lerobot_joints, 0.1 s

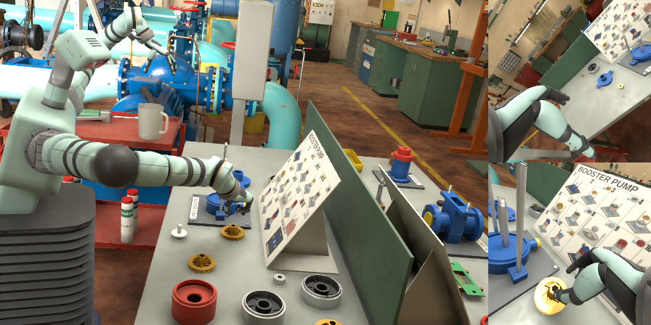R joints 102 93 -94 104 111 -37 43, 591 -301 75, -3 36 -93, 100 8 0, 22, tips 13 16 105, 13 63 105, 5 37 62. L joints 129 97 -60 113 144 -115 79, 447 273 357, 0 0 -100, -99 17 0, 81, tips 13 10 103, 18 -89 104, 3 -90 105. Torso joints 126. Base. Camera 192 -1436 690, 32 88 -36, 95 -30 10
{"right_j1.pos": 102.0, "right_j2.pos": 93.3, "right_j3.pos": -93.6, "right_j4.pos": 104.3, "right_j5.pos": 110.8, "right_j6.pos": -37.5, "right_j7.pos": 42.7, "right_grip.pos": 27, "right_thumb_x.pos": 12.8, "right_thumb_y.pos": 15.6, "right_thumb_z.pos": 104.6, "right_index_x.pos": 13.1, "right_index_y.pos": 63.5, "right_index_z.pos": 105.5, "right_middle_x.pos": 4.8, "right_middle_y.pos": 36.7, "right_middle_z.pos": 62.2, "left_j1.pos": 128.9, "left_j2.pos": 97.4, "left_j3.pos": -60.4, "left_j4.pos": 112.8, "left_j5.pos": 143.8, "left_j6.pos": -115.1, "left_j7.pos": 78.6, "left_grip.pos": 100, "left_thumb_x.pos": 12.7, "left_thumb_y.pos": 10.3, "left_thumb_z.pos": 103.3, "left_index_x.pos": 17.8, "left_index_y.pos": -89.0, "left_index_z.pos": 104.3, "left_middle_x.pos": 3.4, "left_middle_y.pos": -89.5, "left_middle_z.pos": 105.3, "t1.pos": 126.2, "forward.pos": 0.0, "left.pos": 0.0, "turn_left.pos": 0.0}

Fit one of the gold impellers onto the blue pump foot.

{"right_j1.pos": 102.3, "right_j2.pos": 91.5, "right_j3.pos": -92.5, "right_j4.pos": 103.2, "right_j5.pos": 111.9, "right_j6.pos": -40.6, "right_j7.pos": 37.3, "right_grip.pos": 27, "right_thumb_x.pos": 12.8, "right_thumb_y.pos": 15.7, "right_thumb_z.pos": 104.4, "right_index_x.pos": 12.6, "right_index_y.pos": 62.7, "right_index_z.pos": 105.6, "right_middle_x.pos": 4.7, "right_middle_y.pos": 36.7, "right_middle_z.pos": 62.4, "left_j1.pos": 128.9, "left_j2.pos": 97.4, "left_j3.pos": -60.4, "left_j4.pos": 112.8, "left_j5.pos": 143.8, "left_j6.pos": -115.1, "left_j7.pos": 78.6, "left_grip.pos": 100, "left_thumb_x.pos": 12.7, "left_thumb_y.pos": 10.3, "left_thumb_z.pos": 103.3, "left_index_x.pos": 17.8, "left_index_y.pos": -89.0, "left_index_z.pos": 104.3, "left_middle_x.pos": 3.4, "left_middle_y.pos": -89.5, "left_middle_z.pos": 105.3, "t1.pos": 126.2, "forward.pos": 0.0, "left.pos": 0.0, "turn_left.pos": 0.0}
